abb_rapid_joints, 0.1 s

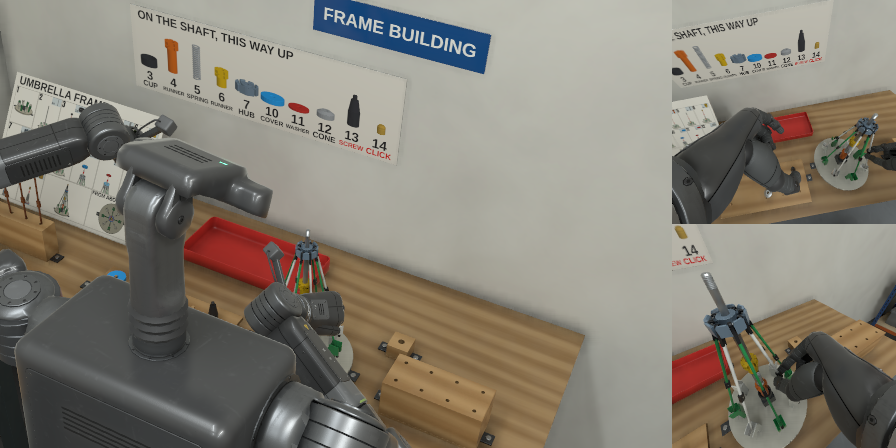R joints 39 4 -59 101 -15 -96 118, 512 43 165, 49 41 -77, 65 -76 0, 0, tips 15 36 124, 16 55 126, 7 44 64, -10 42 57, -22 41 52. L joints 98 75 -85 113 83 -56 60, 495 281 345, 6 -47 -88, -99 -16 2, 46, tips 15 -6 121, 15 -90 125, 6 -44 74, -10 -40 66, -22 -39 60. Torso joints 276. Base. Camera -572 -457 1247, 74 32 -59, 44 -90 6
T_ROB_R: MoveAbsJ [39.3,3.7,-58.8,101.2,-15.2,-96.0,117.7], vmax, fine, tool0;
T_ROB_R: g_MoveTo 0.0;
T_ROB_R: Set_thumb [15.2,35.9,124.1];
T_ROB_R: Set_index [16.3,54.8,126.1];
T_ROB_R: Set_middle [6.7,44.4,63.8];
T_ROB_R: Set_ring [-10.5,42.3,57.3];
T_ROB_R: Set_little [-21.9,41.1,51.8];
T_ROB_L: MoveAbsJ [98.4,75.0,-85.2,112.6,82.5,-55.8,60.1], vmax, fine, tool0;
T_ROB_L: g_MoveTo 45.6;
T_ROB_L: Set_thumb [14.9,-6.3,121.3];
T_ROB_L: Set_index [15.1,-90.1,125.3];
T_ROB_L: Set_middle [6.4,-43.7,74.1];
T_ROB_L: Set_ring [-10.0,-40.1,65.9];
T_ROB_L: Set_little [-21.7,-39.1,59.8];
Set_torso [276.0];
Set_base [0.0,0.0,0.0];

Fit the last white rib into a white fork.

T_ROB_R: MoveAbsJ [39.3,4.1,-58.5,102.6,-15.1,-96.9,117.2], vmax, fine, tool0;
T_ROB_R: g_MoveTo 2.4;
T_ROB_R: Set_thumb [15.2,32.9,124.1];
T_ROB_R: Set_index [15.4,57.8,126.1];
T_ROB_R: Set_middle [6.7,44.4,63.7];
T_ROB_R: Set_ring [-10.6,42.5,57.0];
T_ROB_R: Set_little [-21.3,40.2,52.4];
T_ROB_L: MoveAbsJ [94.6,76.5,-87.0,111.3,76.5,-54.0,62.9], vmax, fine, tool0;
T_ROB_L: g_MoveTo 31.6;
T_ROB_L: Set_thumb [15.8,-15.4,106.7];
T_ROB_L: Set_index [16.1,-79.1,108.3];
T_ROB_L: Set_middle [6.3,-43.3,73.6];
T_ROB_L: Set_ring [-10.0,-40.1,66.1];
T_ROB_L: Set_little [-21.5,-39.1,59.9];
